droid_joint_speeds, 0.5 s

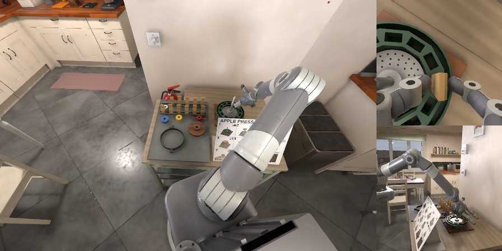R joints 64 58 21 84 4 23 13, 600 -501 109, 48 -8 -87, 9 -99 14, 21, tips 0 -23 176, 30 113 166, 0 21 178, -30 114 166. Torso joints 828. Base. Camera 8 131 907, 55 -20 -81, -34 -94 0

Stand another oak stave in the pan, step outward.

[-0.01, -0.33, -0.01, 0.05, -0.03, 0.31, -0.02, 0.86, 0.000, -0.002, 0.000, 0.000, 0.012, -0.009, 0.000, 0.000, 0.000, 0.000, 0.010, -0.008, 0.000, 0.000, 0.000, 0.000]
